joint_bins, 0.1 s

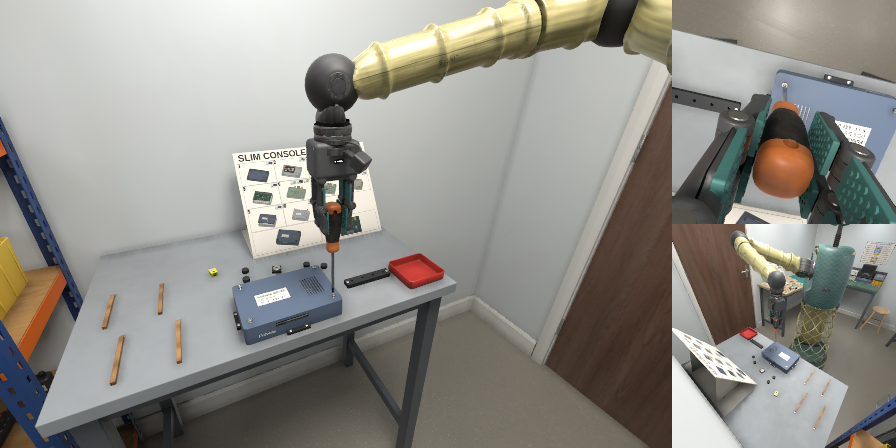R joints 124 55 52 115 103 75 -100, 666 -294 224, 0 -1 -100, 48 88 0, 31. Torso joints 665. Base. Camera 329 110 472, 57 -70 -44, -77 -63 1

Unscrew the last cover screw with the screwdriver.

127 128 128 127 128 129 167 49 129 128 128 128
